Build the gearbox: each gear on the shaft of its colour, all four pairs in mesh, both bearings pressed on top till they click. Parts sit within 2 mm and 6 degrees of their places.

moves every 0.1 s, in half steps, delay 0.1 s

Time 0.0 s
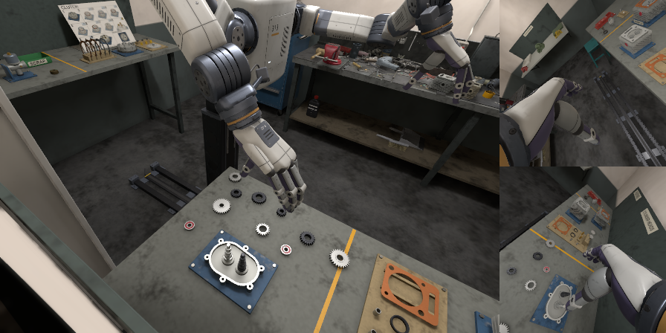C541 R513587332500600500584500446096t515488623i521606624m504606625r487607622l472604602e445486385 L622562400500600500416500555096t515512623i521394624m504394625r487393622l472396602e621547488

hold
B501500498
B503500492
B505500483
B508500474
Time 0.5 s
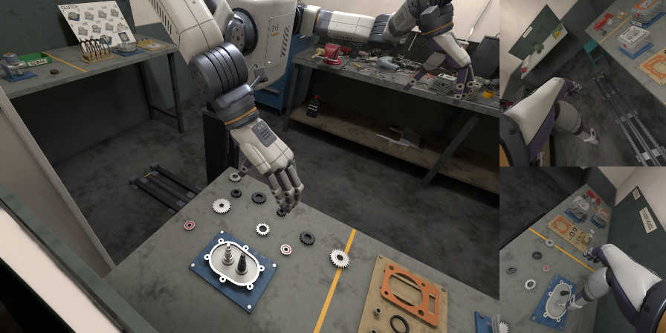C541 R511587332500600500583500444096t515488623i521606624m504606625r487607622l472604602e444486385 L621562397500600500417500556096t515512623i521394624m504394625r487393622l472396602e621547486

B511500466
B514501458
B517502451
B519502444
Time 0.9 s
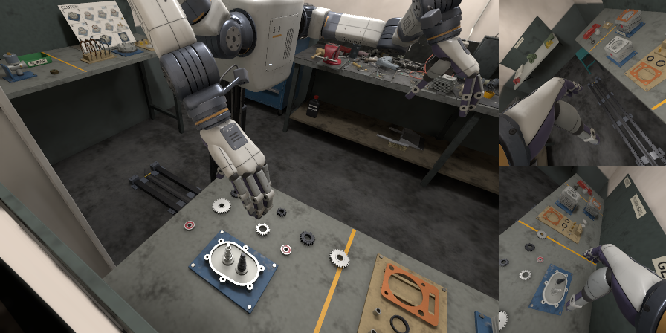C541 R498587328500600500576500435096t515488623i521606624m504606625r487607622l472604602e438486389 L614562381500600500424500565096t515512623i521394624m504394625r487393622l472396602e624547471

B522503438
B524505433
B525506430
B526508425
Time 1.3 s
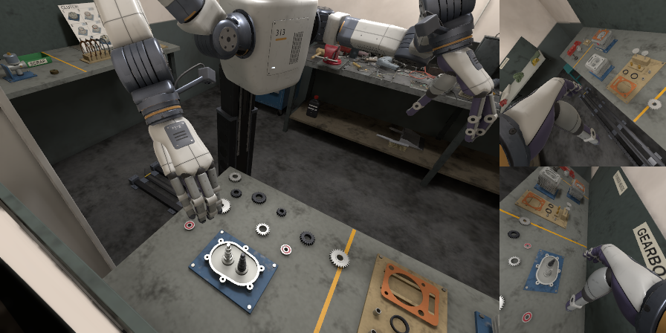C541 R476587327500600500562500422096t515488623i521606624m504606625r487607622l472604602e429486397 L601562356500600500438500579096t515512623i521394624m504394625r487393622l472396602e628546444

B527510422
B528512421
B527514420
B526515420
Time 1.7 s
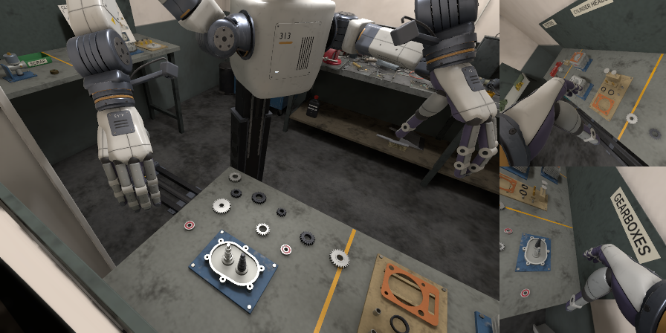C541 R452587333500600500541499409096t515488623i521606624m504606625r487607622l472604602e423486412 L579562331500600500459500591096t515512623i521394624m504394625r487393622l472396602e626546410

B525517421
B523518422
B521519423
B519519427
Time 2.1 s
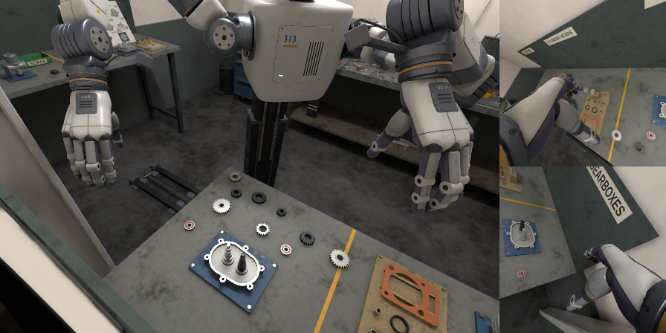C541 R431587347500600500518500402096t515488623i521606624m504606625r487607622l472604602e422486430 L555562315500600500482500598096t515512623i521394624m504394625r487393622l472396602e619546379

B517518432
B514517438
B511516443
B509515449
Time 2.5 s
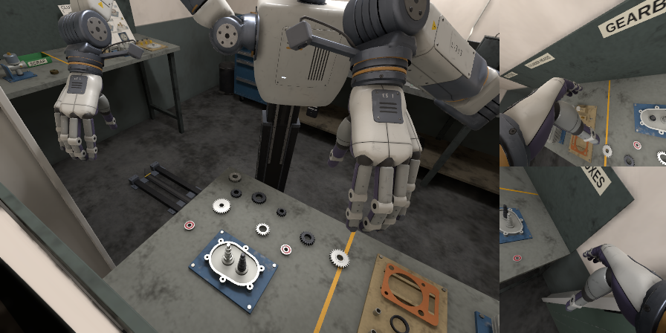C541 R419587364500600500498500400096t515488623i521606624m504606625r487607622l472604602e426486448 L533562307500600500502500600096t515512623i521394624m504394625r487393622l472396602e608546357

B508513456
B506510464
B504508472
B502506481
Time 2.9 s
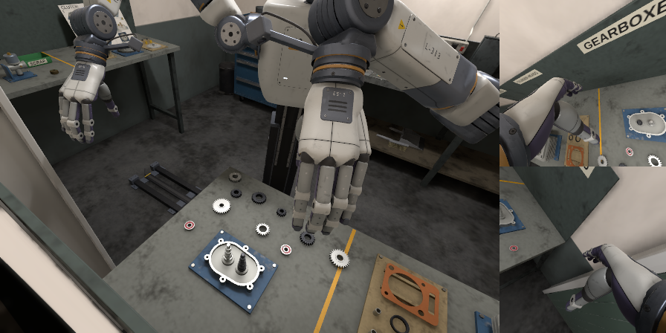C541 R413587377500600500485500401096t515488623i521606624m504606625r487607622l472604602e432486461 L519562307500600500515500599096t515512623i521394624m504394625r487393622l472396602e599546345

B501503489
hold
hold
hold
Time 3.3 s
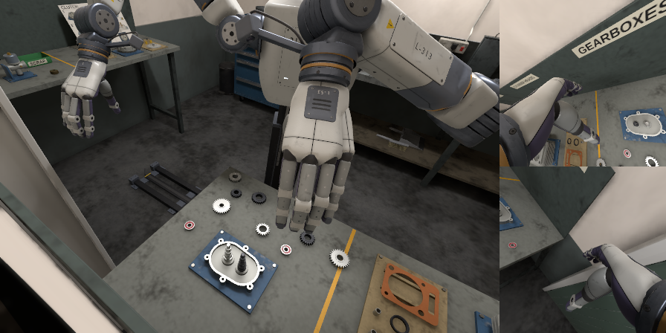C541 R412587381500600500482500402096t515488623i521606624m504606625r487607622l472604602e434486465 L516562307500600500518500598096t515512623i521394624m504394625r487393622l472396602e596546342

hold
hold
L502522514500504500500t500497501i500503501m500504500r500504500l500502501e514498498
L502548529500510500500t500489501i500512501m500512500r500512500l500509505e531506498
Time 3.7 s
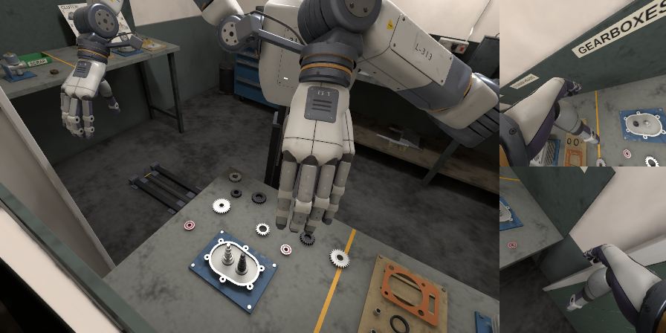C541 R411587381500600500482500402096t515488623i521606624m504606625r487607622l472604602e433486464 L516563307500600500518500598096t515512623i521394624m504394625r487393622l472396602e597547342

L502576543500516500500t500488501m500512500r500512500
L503594553500518500500t500487500i500512500m500512500r500512500
L504604559500520500500t500489500i500510500m500512500r500512500l501511503
L504608561500522500500t500488500i500512500m500512500r500512500l501511502
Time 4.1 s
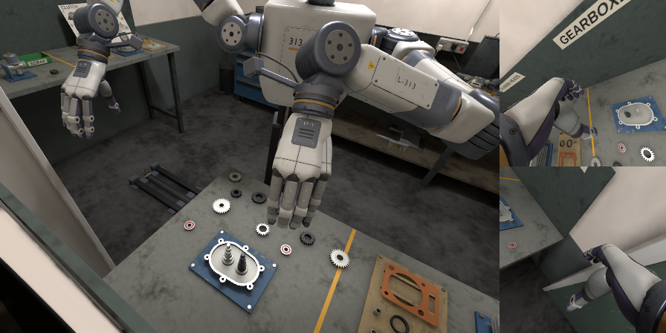C541 R412587381500600500482500402096t515488623i521606624m504606625r487607622l472604602e434486464 L516580317500600499530500596075t515498624i521408625m504408625r488407622l472405607e603553342

L504608561502522500500t500493500i500503500m500502500r500506500l500507501
L503608563502522500500t501476497i500511499m500505499r500504500l500504499
L504608561500520500500t500495500i500503500m500502500r500503500
L504608559500520500500t501476496i500515499m500510499
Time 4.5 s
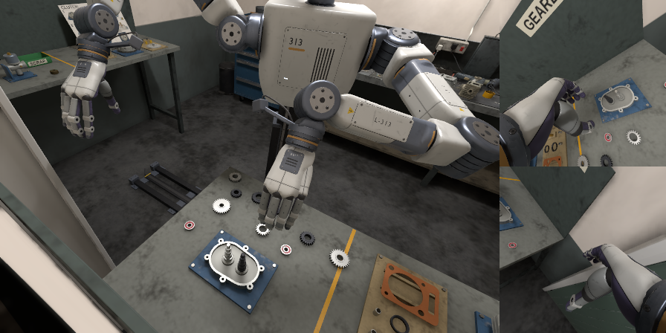C541 R411587381500600500482500402096t515488623i521606624m504606625r487607622l472604602e434486464 L517603331500600500545500589048t515481624i521419625m504416625r488417622l473416609e610568345

L502610559500520500500t499509501i500498500m500502500
L502608557500520500500
L502606555502520500500
L503602551502518500500e517546527
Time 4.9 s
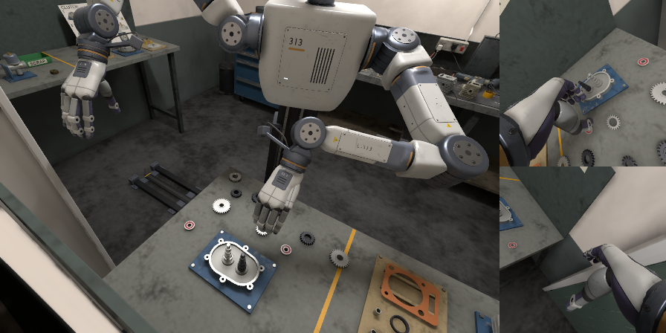C541 R411587381500600500482500402096t515488623i521606624m504606625r487607622l472604602e434486464 L517627343500600500558500582048t515483624i521421625m504420625r488419622l473416609e614581350

L503582537500512500500e511534520
L503560523500508500500e508526515
L501534510e505514509
L500510502
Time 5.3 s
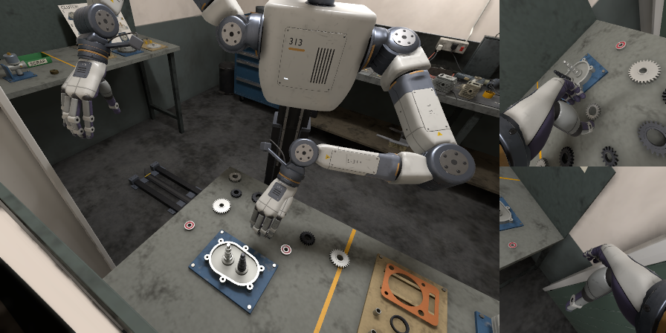C541 R412587381500600500482500402096t515488623i521606624m504606625r487607622l472604602e434486464 L518643350500600500565499576052t515487624i521419625m504419625r488419622l473416609e616590355

hold
hold
L500516500t501495500i500502500m500501500r500502500l500503500
L502532500498500502500t502482498i500509500m500504500
L502540500t501492499i500504500m500502500r500502500
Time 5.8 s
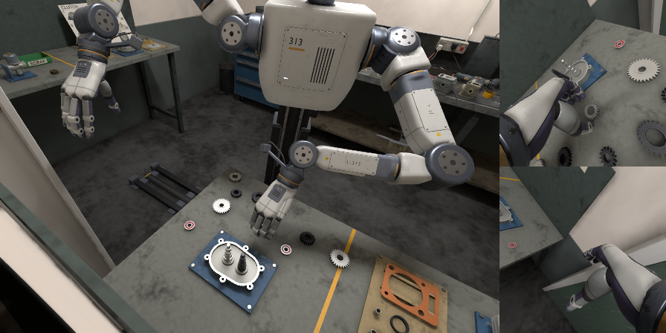C541 R411587381500600500482500402096t515488623i521606624m504606625r487607622l472604602e433486464 L518644350500600500564499576051t515486624i521420625m504419625r488419622l473417609e617591356

L500534500t500503500i500500501
L498520500i500497500
L500508500t499508501i500498500
hold
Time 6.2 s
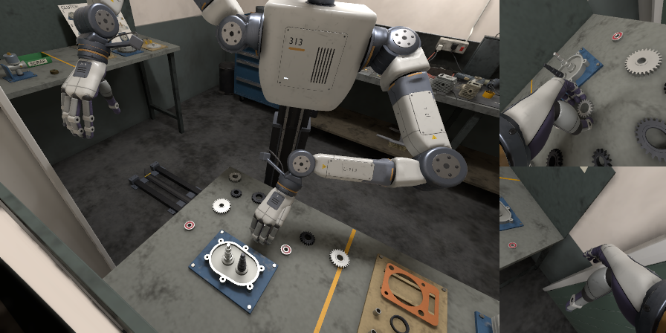C541 R412587381500600500482500402096t515488623i521606624m504606625r487607622l472604602e433486464 L518651350499600499565501576044t515481624i521424626m504422625r488421622l473419609e617594358

Lt500505501
Lt500497501i500505500m500505501r500505500l500507500
Lt500496500m500509500
L502502500i500505500m500504500r500505500l500506500
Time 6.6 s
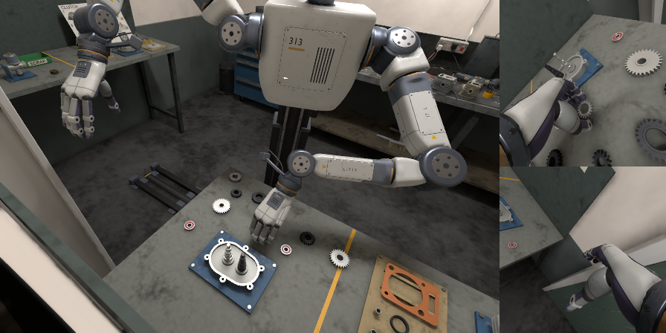C541 R411587381500600500482500402096t515488623i521606624m504606625r487607622l472604602e433486464 L518651350499600500565501576042t515481625i521424625m504424625r488423622l473423609e617594358

Lt500495500i500505500m500505500r500505500l500504500
L500502498500502500500t500498500i500501500m500501500r500507500l500505500
Lt500493499i500503500
Lt501489498i500504499m500501499
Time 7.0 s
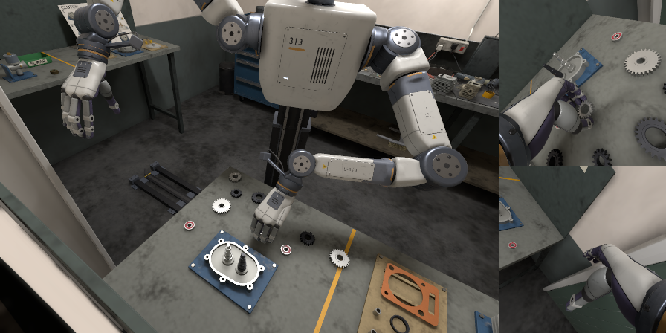C541 R412587381500600500482500402096t515488623i521606624m504606625r487607622l472604602e433486464 L518651350500600500565500576037t515480625i521428626m504429625r488430622l473429609e617594358

Lt500487497i500505499m500502499
Lt500489498i500506499m500504499r500502500l500502500
Li500507499
Lt501490498i499508498
L500500500500502500500t501489498
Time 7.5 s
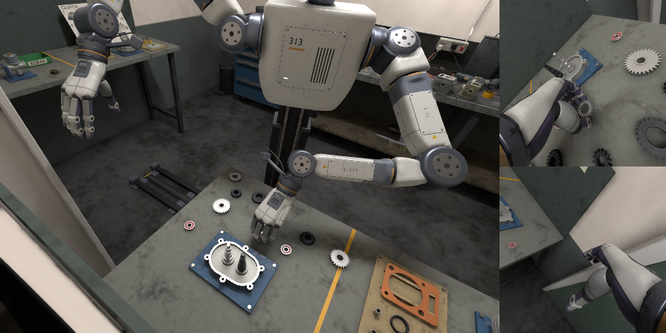C541 R412587381500600500482500402096t515488623i521606624m504606625r487607622l472604602e433486464 L518651350500600500565500576034t515477624i521428626m504429625r488434622l472432609e617594358

L500496500
L498480500t500493499i500505500m500503500
L495460495e494478485
L481440479500502500500i500506499e482464473
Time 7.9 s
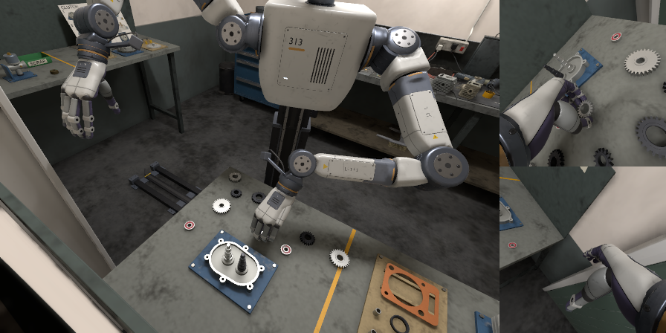C541 R412587381500600500482500402096t515488623i521606624m504606625r487607622l472604602e433486464 L518649350500600500566500575034t515478624i521428625m504429625r488434622l472432609e617593358

L463428461t500492499
L443426442500504500500t500490498m500503499
L433430430500506500500t501489498i500506499
L430438426500506500500t501488498i500507499
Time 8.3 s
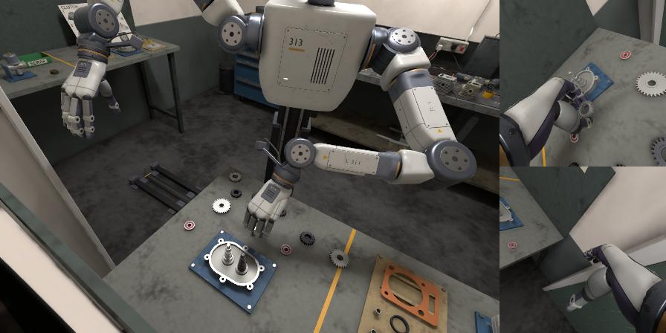C541 R412587381500600500482500402096t515488623i521606624m504606625r487607622l472604602e434486464 L511635343500600500567500574034t515478624i521428625m504430626r488434622l472432609e611585352

L431450428500506500500e436456481
L445476442500506500500
L461496458
L481506479
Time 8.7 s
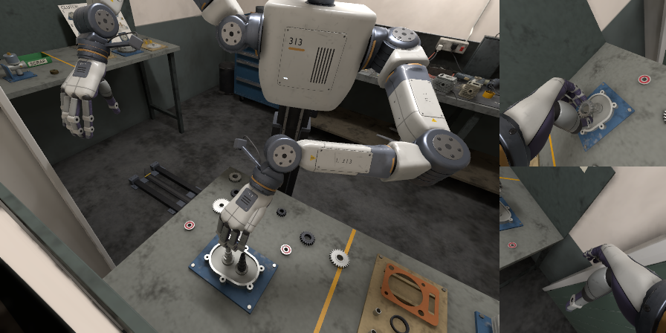C541 R411587381500600500482500402096t515488623i521606624m504606625r487607622l472604602e434486464 L497625328500600500571500571034t515477624i521428626m504429626r488434622l472432609e598577348

Lt501491498i499507499
Lt501493499i499506499
hold
Li500506499
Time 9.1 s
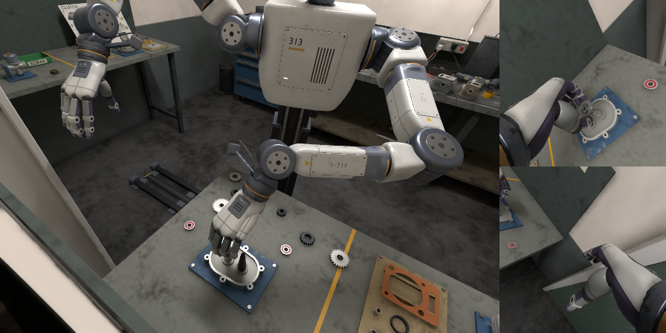C541 R412587381500600500482500402096t515488623i521606624m504606625r487607622l472604602e433486464 L494626325500600500571500571034t515478624i521428626m504429626r488434622l472432609e595577348

hold
L500502500498502500500
L498506500496504499500
L498518502
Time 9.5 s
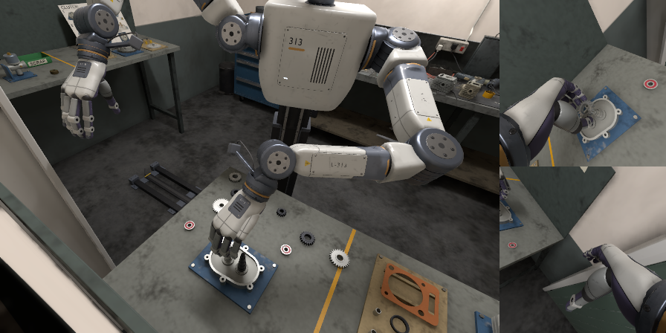C541 R411587381500600500482500402096t515488623i521606624m504606625r487607622l472604602e433486464 L494626325500600499571500570034t515478625i521428626m504430625r488434622l472432609e596577348

L500536502
L500550500
L500556498
L500552500
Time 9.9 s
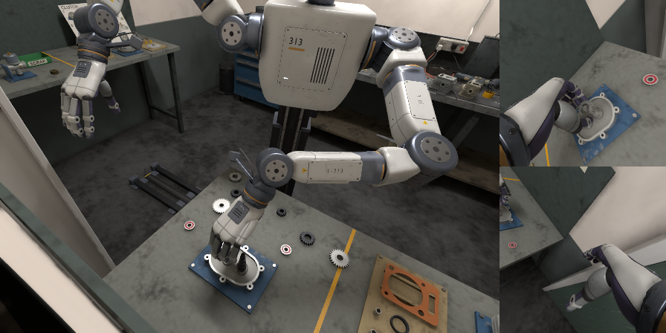C541 R411587381500600500482500402096t515488623i521606624m504606625r487607622l472604602e433486464 L494633325500600498572501569034t515478625i521428626m504430625r488434622l472432609e595580349

L500540500t499492498
L500528500e499508504
L500524500e500504502
L500518500
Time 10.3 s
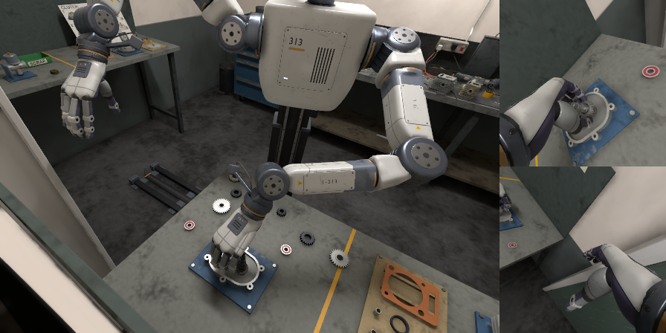C541 R411587381500600500482500402096t515488623i521606624m504606625r487607622l472604602e433486464 L494642325500600498572501569034t515478624i521428626m504430625r488434622l472432609e595585351

hold
hold
hold
Lt501496500i500503500m500501500
L500498500t500501500i500501500m500501500
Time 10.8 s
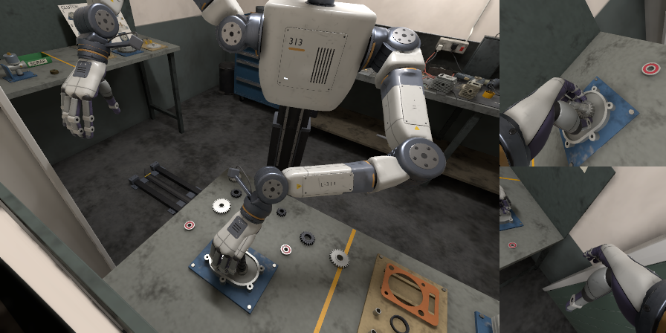C541 R411587381500600500482500402096t515488623i521606624m504606625r487607622l472604602e434486464 L494644325500600498572501569034t514478624i521428626m504430625r488434622l472432609e594585351

Lt500502500i500498500m500498500r500498500l500498500
L500494500t500504500i500496500m500496500r500495500l500495500
L500472500t500510500i500489500m500488500r500484500l500484500
L502446502t500511500i500488500m500487500r500483500l501485501
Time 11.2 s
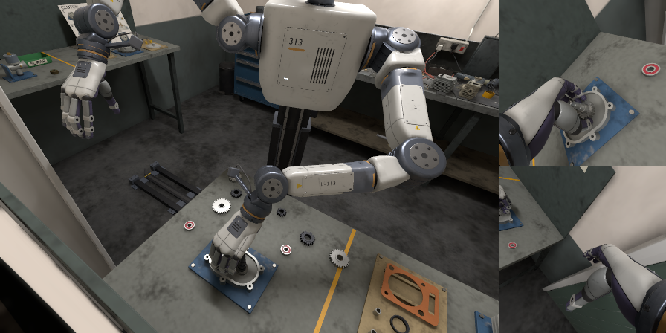C541 R411587381500600500482500402096t515488623i521606624m504606625r487607622l472604602e434486464 L494643325500600498572501569040t514481624i521425626m504427626r488431622l472429609e594585351

L508420517500502500500t501508500i500492500r500486500
L515410536500506500500i500497499
L529436571500512500500l500497500e536472487
L541474601502518500500
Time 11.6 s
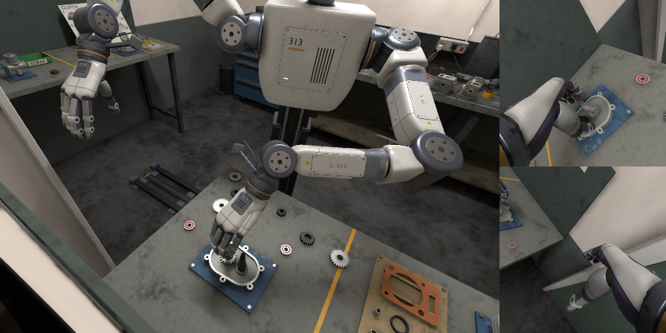C541 R411587381500600500482500402096t515488623i521606624m504606625r487607622l472604602e433486464 L496627330500600498574502567060t515491624i521415626m504415626r488415622l473415610e598579348

L548502620502520498500
L550518622502520498500
L548530620502520498500e536528515
L546540617502518498500e530530516
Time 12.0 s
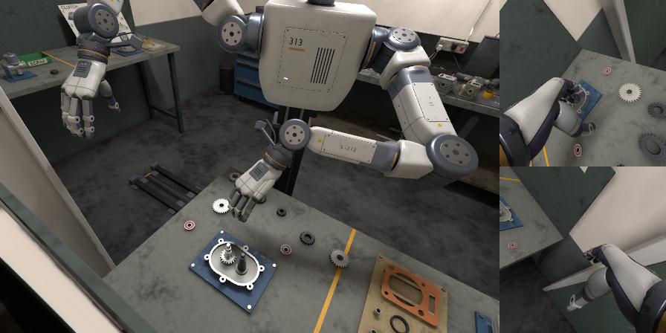C541 R412587381500600500482500402096t515488623i521606624m504606625r487607622l472604602e433486464 L506627355500600498583501556061t515491624i521415625m504415626r488415622l473413610e607581349

L543550609502518498500e525538522
L539556598502516500500e522544527
L527556570502512500500
L516550543502508500500
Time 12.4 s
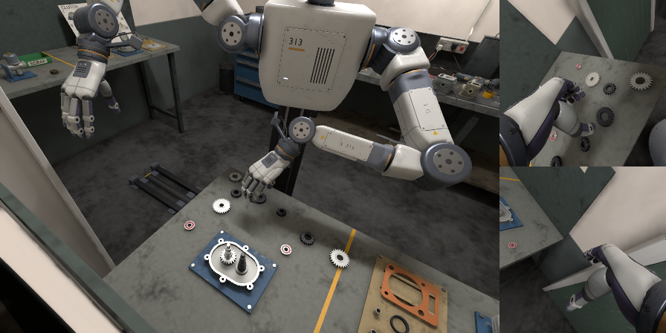C541 R412587381500600500482500402096t515488623i521606624m504606625r487607622l472604602e433486464 L515638377500600499589501546061t515491624i521415625m504415626r488415622l473413610e613589354

L507530519
hold
L500502500
hold
L500502498t500499500i500501500r500503500l500502500
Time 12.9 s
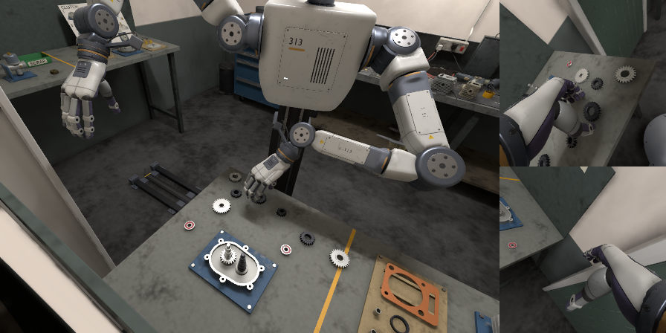C541 R411587381500600500482500402096t515488623i521606624m504606625r487607622l472604602e433486464 L516643381500600500590500543061t515491624i521415625m504415626r488415622l473413610e615593357

L500516498500500498500t500494500i500503500m500502499
L500532498t500498500m500503500
L500538498t500496500m500502500
L500534498t500501500m500501500
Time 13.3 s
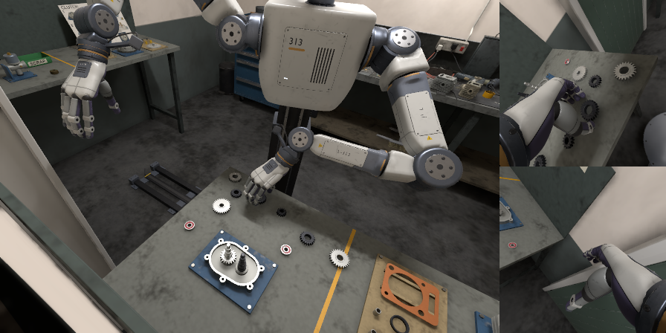C541 R411587381500600500482500402096t515488623i521606624m504606625r487607622l472604602e433486464 L516648381500600500590500543055t515488624i521418625m504417625r488417622l473415610e615595358

L500520500
hold
hold
Lt500496500i500505500m500505500r500505500l500504500
Ll500509500
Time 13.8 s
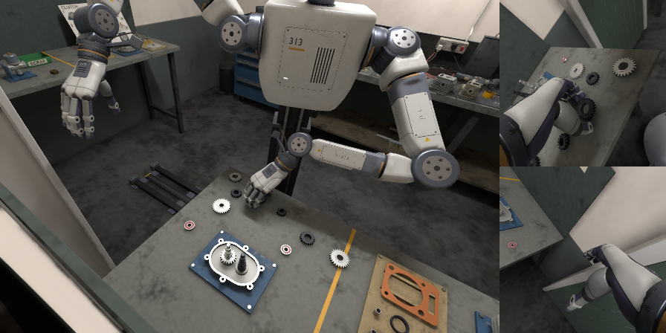C541 R412587381500600500482500402096t515488623i521606624m504606625r487607622l472604602e433486464 L516651381500600500590500544054t515488624i521418625m504418625r488418622l473415610e616596359

Lr500505500
L502502500500498500500t500496500i500505500m500505500r500505500l500502499
Lt500496500m500505500l500502499
Lt500495500i500499500
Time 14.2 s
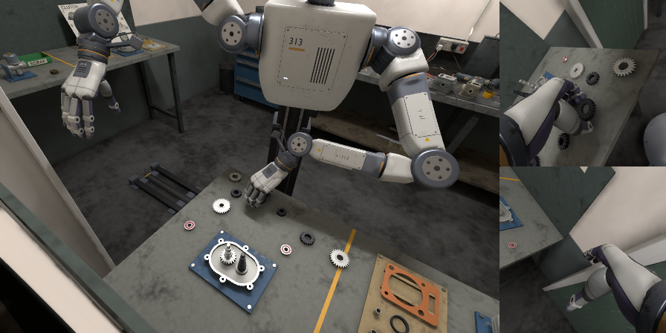C541 R412587381500600500482500402096t515488623i521606624m504606625r487607622l472604602e433486464 L516651381500600500590500544047t515486624i521423625m504424625r488424622l473423609e616597359

Li500501500m501500500
Lt501489499i500505500m500501500r500503500l500503500
L500504500500498500500t501483497i500509499m500503499
Lt501483497m500504499
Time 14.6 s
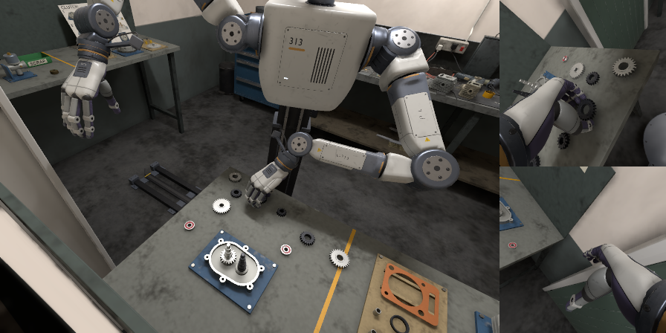C541 R412587381500600500482500402096t515488623i521606624m504606625r487607622l472604602e433486464 L516651381500600500590500544044t515483625i521423625m504425625r488427622l473426609e616597360

Lt501483496i499511498m500507498r500503500l500503500
Lt501484497
L500502500e495494495
L500498500500498498500i500511498
L500482498
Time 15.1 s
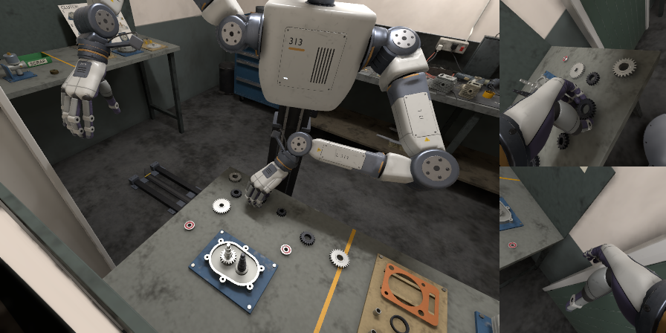C541 R412587381500600500482500402096t515488623i521606624m504606625r487607622l472604602e433486464 L516651381500600500589500545042t515481624i521424625m504425625r488431622l473429609e615597359

L499462490500496500500
L493448465500490500500
L486442438500482500500
L480442414500474500500e483464475
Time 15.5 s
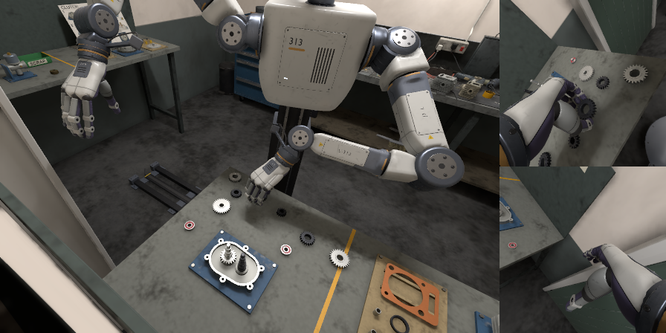C541 R412587381500600500482500402096t515488623i521606624m504606625r487607622l472604602e433486464 L515643376500600500587500550042t515482624i521424625m504426625r488431622l473429609e615594357

L476448400500470500500e479462475
L475454391500468500500e477466479
L475456388500466500500e474472482
L475462390498466500500e470476486
